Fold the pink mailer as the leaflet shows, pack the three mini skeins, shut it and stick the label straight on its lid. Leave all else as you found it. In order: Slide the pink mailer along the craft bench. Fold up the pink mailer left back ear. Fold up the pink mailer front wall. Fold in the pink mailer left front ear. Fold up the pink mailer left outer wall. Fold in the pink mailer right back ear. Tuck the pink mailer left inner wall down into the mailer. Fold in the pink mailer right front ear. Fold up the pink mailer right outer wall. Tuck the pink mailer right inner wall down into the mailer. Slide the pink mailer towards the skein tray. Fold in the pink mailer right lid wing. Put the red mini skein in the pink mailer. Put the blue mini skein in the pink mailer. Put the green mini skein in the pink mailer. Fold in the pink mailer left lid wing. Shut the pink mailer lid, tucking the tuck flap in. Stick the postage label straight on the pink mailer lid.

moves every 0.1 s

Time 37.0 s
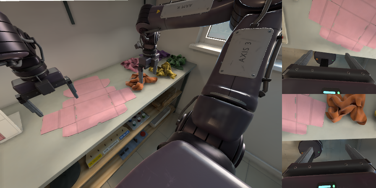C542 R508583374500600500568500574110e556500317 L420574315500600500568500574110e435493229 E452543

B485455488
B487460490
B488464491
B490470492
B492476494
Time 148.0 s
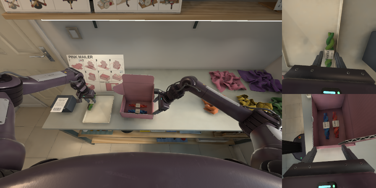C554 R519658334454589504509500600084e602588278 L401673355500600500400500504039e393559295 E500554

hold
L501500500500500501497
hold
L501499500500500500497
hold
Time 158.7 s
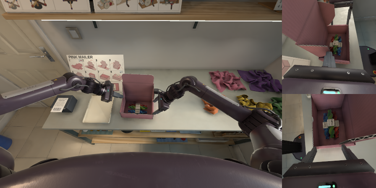C554 R519658334454589504509500600084e602589278 L465641345570571513498520402000e378563277 E500554

L482502503487506493500
L478500509486506494500
L481484511490505496500
L489461511496504500500
L496449515499504503500
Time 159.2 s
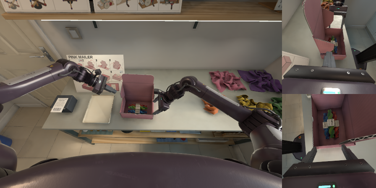C554 R519658334454589504509500600084e602588278 L456630350574567495490503401000e382560283 E500554

L501447521500504503500
L507454529499503503500
L514462537499503503500
L526471536500504503500
L539481530500504503500
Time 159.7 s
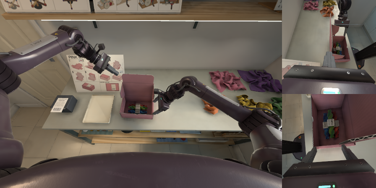C554 R519658334454589504509501600084e602588278 L464609368570571489483502401000e397547298 E500554

L549492517500503503500
L554501504500503503500
L556507496500503503500e531502513
L556509493500503503500e531502512
L540507494
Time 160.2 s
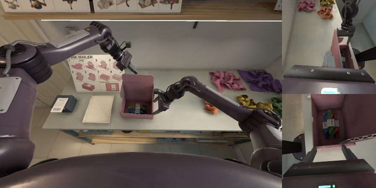C554 R519658334454589504509501600084e601588278 L494610368565574485477500403000e416546308 E500554

L517503497
L501501499500500500500
L497500500
hold
hold
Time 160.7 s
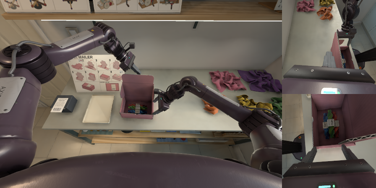C554 R519658334454589504509501600084e601588278 L496611368565575485477500403000e419547309 E500554

hold
hold
L499500499
hold
L499500499
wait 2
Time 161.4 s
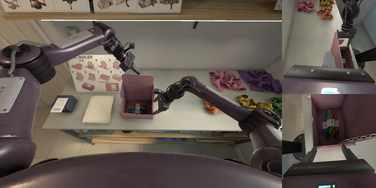C554 R519658334454589504509501600084e601588278 L496611368565575485477500403000e418547309 E500554

R501513498 L499498481499499500500
R501515498 L499496463500497500500
L499498457500496499500
L500502458500497499500
L502507459500498500500
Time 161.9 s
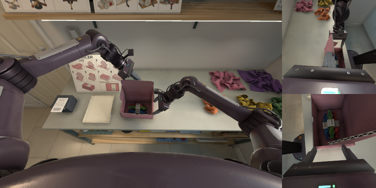C554 R519658334454588504509501600084e602589279 L496610351566574488482500402000e401553302 E500554

L504510459500497500500e476511484
L504515459499496500500e479511484
L503519461499495500500e482513484
R501515498 L504522463499495499500
L504525466499494499500
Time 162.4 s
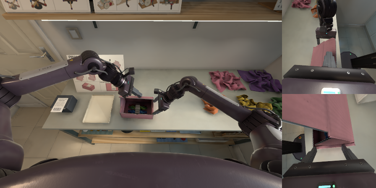C554 R519658334453588503509501600084e601589279 L497619329567574494491500400000e389560292 E500554

L503529469499494500500
L504532472500493500500
L504534475500492500500
L504536478500492500500
L504536483500492500500e499516492
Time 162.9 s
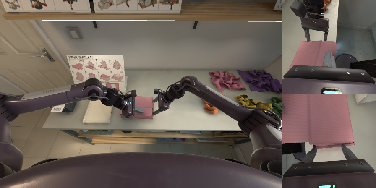C554 R519658334453588503509501600084e601589279 L499637315567574503505500400000e385570285 E500554

L503536488500492500500e501516494
L503535492500492500500e503517495
L503534495500493500500
L502533499500493500500
L502533503500492500500
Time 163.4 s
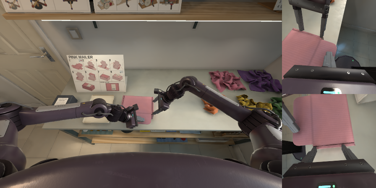C554 R519658334453588503509501600084e601589279 L501656310566574513520500402000e387579282 E500554

L501525509500489500500
L501516513499486500500
L501507514499485500500
L501497515500486501500
L501484518500487501500
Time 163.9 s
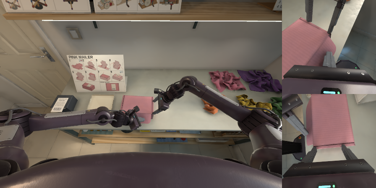C553 R519658335453588504509501600084e601589280 L501662315560575528542500409000e389585281 E500554

L501472520501488500500e500493506
L502467520501489499500e500491507
L502467521501490499500e501491508
L502476522501492500500
L502486522501494500500
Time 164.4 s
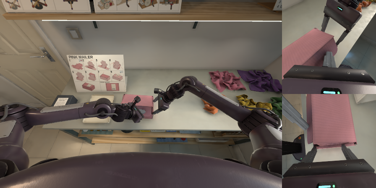C554 R519658335453588504510501600084e601589279 L502648323554575538558499419000e390582284 E500554

L501499518
L500509512
L500515504
L499515498
L497509491
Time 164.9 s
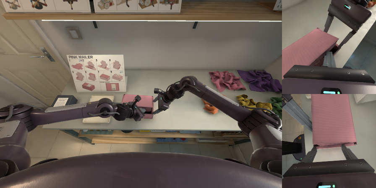C554 R519658335453588504510501600084e601589279 L502652325553575540560499420000e391584284 E500554

L495501486
L493494484
L493487484
L496478493499505501500
L497472504498511504500e499479513
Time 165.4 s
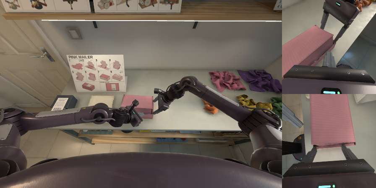C554 R519658335453588504510501600084e601589279 L500647318554575538558500419000e387581280 E500554

L494475515498513505500e502476517
L491483522497513505500
L489498525497513505500
L489511523497512504500
L494518514498507503500
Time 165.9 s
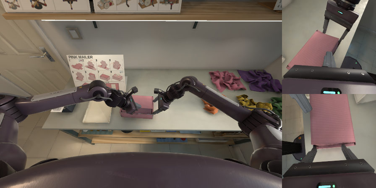C554 R519658334453588504510501600084e601589279 L495642328554581521537500407000e388573287 E500554

L498521505
L500523500
L499523499500500500500
L499518500
L500513500
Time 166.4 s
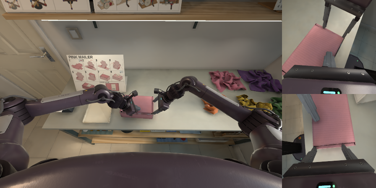C554 R519658334453588504510501600084e601589279 L494654329554582520535500406000e390577287 E500554

L500509500
L500508500
L500505500
hold
hold
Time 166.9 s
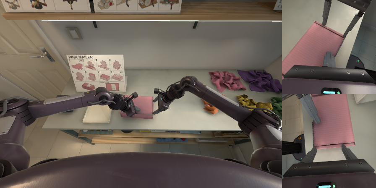C554 R519658334453588504510501600084e601589279 L494657329554582520535500406000e391579287 E500554

R500506498 L498490500
R500495499501500497494 L493479499502500500500
R502482501501500496500 L474474497509501503500e475480483
R506470504501500495500 L454474494517501506500e463475466
R505471511500500494500e495479521 L444478492521501506500e460475451
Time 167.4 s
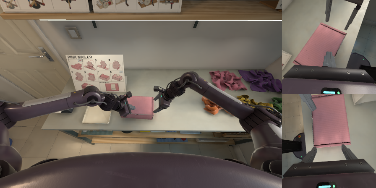C554 R520651334458591504510500600084e601586279 L483647327550581530534514407000e380571276 E500554

R501477521499499495500e488474529 L441485490521501506510
R499483530499499495494e482473532 L439493492521501506507
R499488531500500495500e480475529 L440498493521501507511
R499493520500500497494e487484517 L440500493521501507500
L440500491521501507507
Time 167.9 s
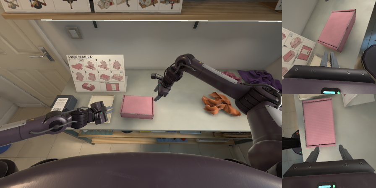C554 R521643348466594503509500600066e595573293 L450642324542568560528553420004e366556244 E500554

R502500498500500500494 L441500490521502507500
L441499490522502507518
R501500499501500500494 L441500491522501507500
L440501492521501506503
R500501500500500500494 L440501493521501506500
